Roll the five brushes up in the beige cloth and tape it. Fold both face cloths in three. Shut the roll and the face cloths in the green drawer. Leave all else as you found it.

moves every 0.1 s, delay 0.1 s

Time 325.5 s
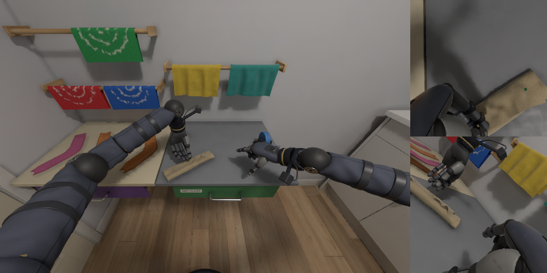C539 R546608344475593528438463569062t530499626i516607623m506545579r490540575l477539570e634561263 L483613356537576447542435437000t514455624i521448626m504449625r488449622l472447609e419577310 E500539

Rt489493498m500499498r500500494
R501498500500501500500t493509500i500492502l501500498 Lt501497499i500504499m500501500
R503495499501502501500i499489502 Lt500500499i500502499m500500501
R507490498502504501500t499511500i500488501 Lm500501500
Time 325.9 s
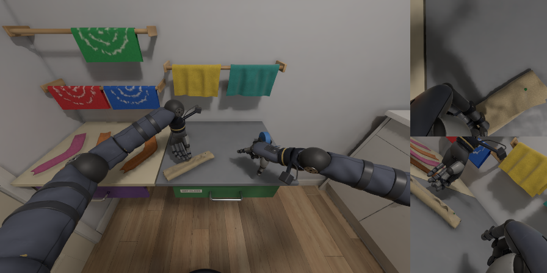C539 R546608344475593528439463570067t516491624i516603625m506543575r490540567l479539560e634561263 L483613356537576447542435437000t514455623i521447626m504449625r488449622l472447609e419577310 E500539

R510484497502507502500t500511500i500489500r500500499 Lm500500499
R512479496503509502500t500513500i500490500
R515476496504510502500t500514500i500489500
R517476497504511503500t500512500i500490500
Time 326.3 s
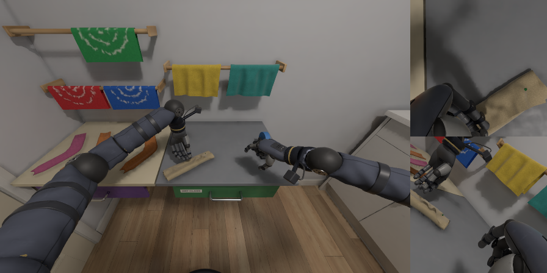C539 R551600343476591535448458574040t515510624i515586626m506543575r490540566l479539560e636559255 L483613356538576447542435437000t514457623i522448626m504449624r488449622l472447609e419577310 E500539

R518479499504512503500t500510500i500489500
R519484501505512502500t500509500i500488500
R521490503505512502500t500498500i500497500 Li500503499
R523494505505513502500t500505499i500492498m500500498r500500499l500500499
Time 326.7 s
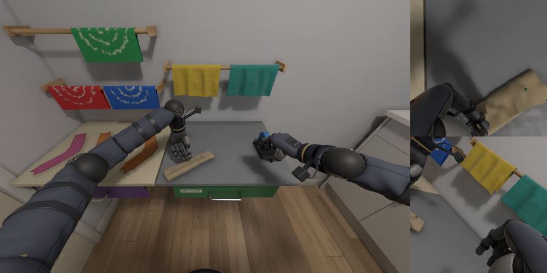C539 R559592343480587545464451579020t515522625i515572626m506543575r490540566l479539560e638558247 L483613356538576447542435437000t514457623i522448626m504449624r488449622l472447609e419577310 E500539

R523496506505513501500t500503500i500496500m500501500r500501500l500500499 Lt501497499
R523497506505513501500r500501500l500500501
R523496506506513501500t500501500i500499500m500500501r500500501l500500501
R522496505506513501500t500509498i501491498m500500498r500500498l500500499
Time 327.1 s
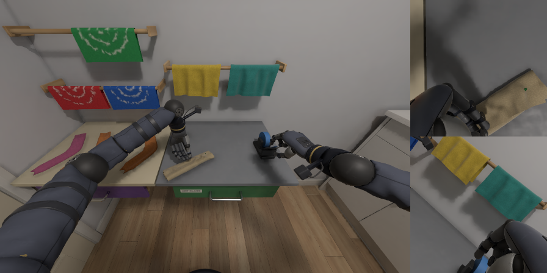C539 R570590346488583554481444581016t515525624i515568626m506544574r490541566l479539560e638557243 L483613356537576447542435437000t514457623i522448626m504449624r488449622l472447609e419577310 E500539

R521496505505512501500t499501500i499500500m501500500r500499500l501500500
R517498505504509501500m500500501
R512498504503506501500r500500501l500500501
R506499502501504500500
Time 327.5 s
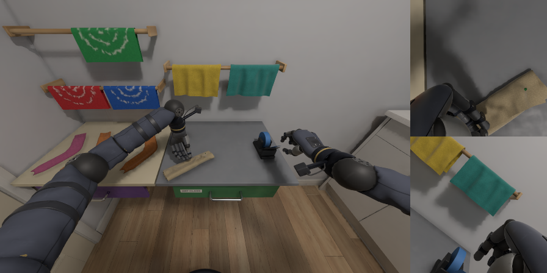C539 R578588348495579562494438578014t515527624i515567626m506544574r490540566l479539560e639557241 L483613356537576447542435437000t514457623i522448626m504449624r488449622l472447609e419577310 E500539

hold
hold
hold
R500504502501500500500t500502500i500498500
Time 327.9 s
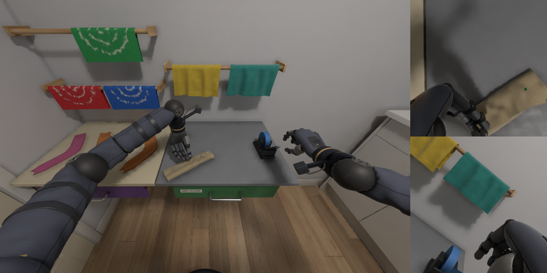C539 R579588348497578562496438578015t515526624i515568626m506544575r490540566l479539560e639557242 L483613356537576447542435437000t514457623i522448626m504449624r488449622l472447609e419577310 E500539

R499508506t501507499i501493499m500500499r500500499l500500499
R499513510502500500500t500504500i500496500r499500500
R498516512503500500500t500504499i500495499
R498515512t500509498i501491497m500500498r500500498l501500498
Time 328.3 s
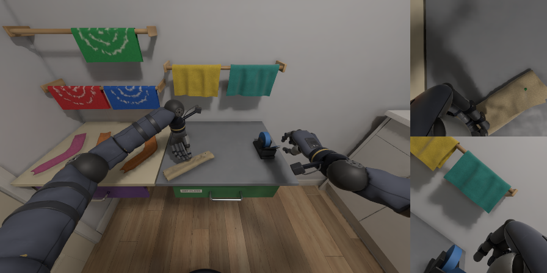C539 R579592352497577564496436577008t515531624i515563625m506543574r490540566l478539559e638559246 L483613356537576447542435437000t514457623i522448626m504449624r488449622l472447609e419577310 E500539

R499512510502500501500t500501500i500497500m500500501r501500500l501500500
R500509507t501504499i501495499m500500499r500500499l501500499
R499507505500500500500t500495502i499506502m500500501r500500501l500500501
R499505504t500496501i499505501m500500501l500500501 Li499503499
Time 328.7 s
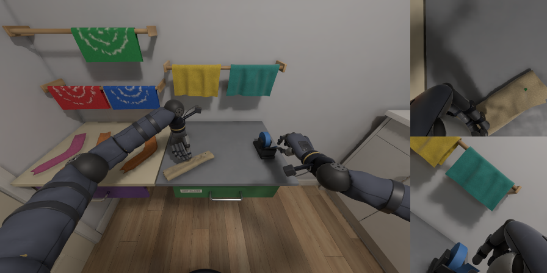C539 R579597356496575566496434575000t515535623i516557624m506543573r490540565l479539558e637562249 L483613356537576447542435437000t514457623i522448626m504449624r488449622l472447609e419577310 E500539

R500503502
R500502501t500499500
hold
hold
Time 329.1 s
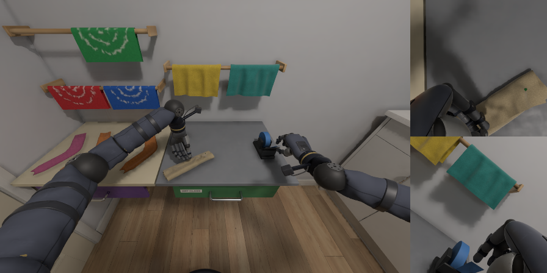C539 R579599357496576565496435576007t515531624i515562625m506544575r490540566l479539559e637562250 L483613356537576447542435437000t514457623i521448626m504449624r488449622l472447609e419577310 E500539

R500499500
Rt500504500i501496500
Rt500505500i501495500
Ri501495500
Rt500504500i500495500
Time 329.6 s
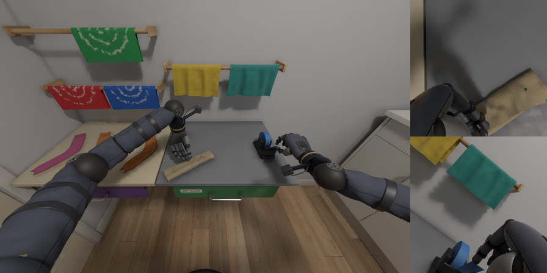C539 R579598357497576565496435576000t515535624i516558626m506543574r490540566l479539559e637562250 L483613356537576447542435437000t514457623i521448626m504449624r488449622l472447609e419577310 E500539

Rt500504500i500495500
Rt500504500i501495500
Rt500504500i501496500
Rt500504500i501494499
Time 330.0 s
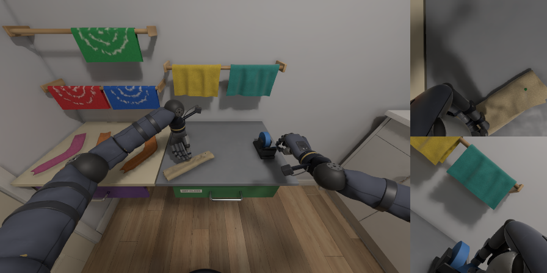C539 R579598357497576565496435576000t515539625i517553626m506543574r490540566l479539559e637562250 L483613356537576447542435437000t514457623i521448626m504449624r488449622l472447609e419577310 E500539

Rt500505500
Rt500507499
R500499500t500505499i500497499
Rt501510497i502490497m500500499r500500499l500500499
Rt502516494i503483494m500500497r500500497l500500497
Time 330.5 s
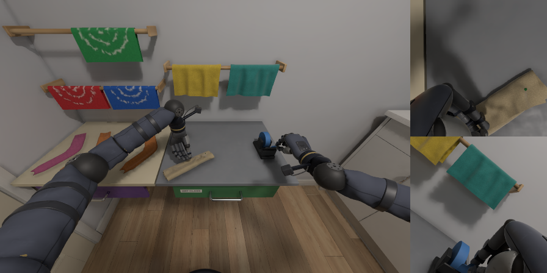C539 R579598357497576565496435576000t515540625i516554626m506543574r490540566l479539559e637562250 L483613356537576447542435437000t514457623i521448626m504449624r488449622l472447609e419577310 E500539

Rt502519492i503479491l501500497
Rt501520492m500500497r500500497
Rm500500497r500500497l501501498
Rm500500497l501501498
